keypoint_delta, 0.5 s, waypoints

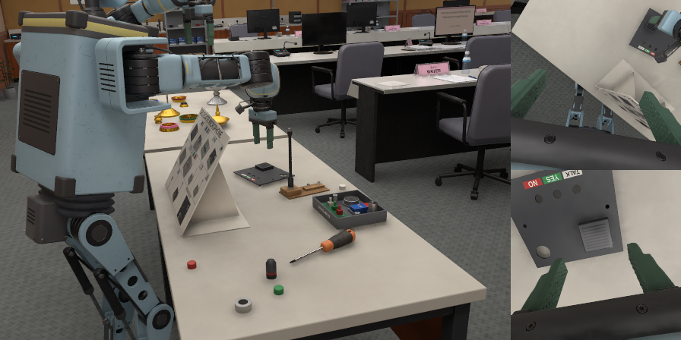R 9 500 1740, 0 100 0, -55 0 84, 72. L -202 144 1822, 0 100 0, 70 0 -71, 110. Base. Camera 608, -1 33 94, 100 4 0

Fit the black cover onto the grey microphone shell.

R501537499500501502500501502 L500500500
